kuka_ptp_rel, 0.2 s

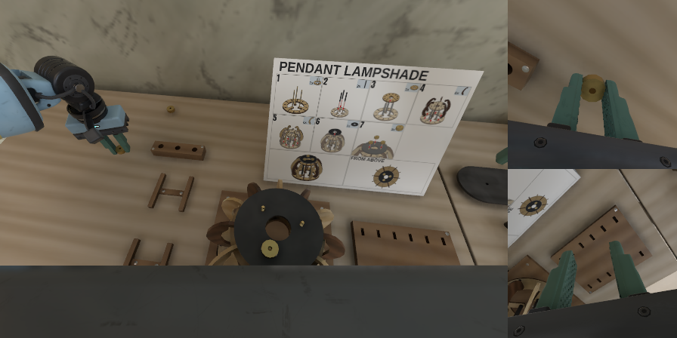R joints 126 84 -85 122 99 -102 72, 374 -417 249, 0 1 -100, -55 -83 -1, 36. L joints 111 52 -101 85 -91 75 47, 551 359 61, 0 1 -100, -23 97 1, 22. Torso joints 418. Base. Head 0 57. Camera 178 0 532, 54 0 -84, 0 -100 0

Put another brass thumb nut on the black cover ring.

R: PTP_REL {A1 0.13, A2 -0.04, A3 0.10, A4 -0.02, A5 0.09, A6 -0.13, A7 0.04}
L: PTP_REL {A1 3.17, A2 0.04, A3 0.24, A4 9.95, A5 -0.23, A6 3.09, A7 13.53}
L: GRIP(0.3)
